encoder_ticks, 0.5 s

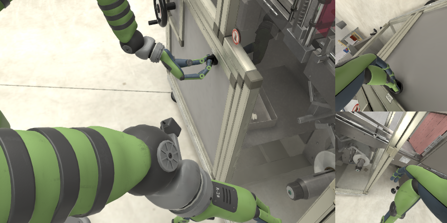R joints -26 39 1 102 -73 33 82, 657 2 951, 0 0 -100, 100 0 0, 118, tips 15 -28 141, 23 110 144, 6 110 144. L joints 50 50 -1 103 -67 -57 -110, 636 597 773, 93 37 0, -31 80 52, 7, tips 20 -28 147, 22 -54 145, 6 -46 142. Torso joints 436. Camera 599 -185 1483, -8 62 -78, 99 10 -2
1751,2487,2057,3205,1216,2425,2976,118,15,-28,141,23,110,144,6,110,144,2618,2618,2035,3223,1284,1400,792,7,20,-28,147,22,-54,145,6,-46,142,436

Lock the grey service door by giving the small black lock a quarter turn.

1751,2486,2057,3206,1216,2425,2976,118,15,-28,141,23,110,144,6,110,144,2616,2617,2034,3229,1299,1404,777,11,21,-25,148,22,-56,146,6,-48,141,436
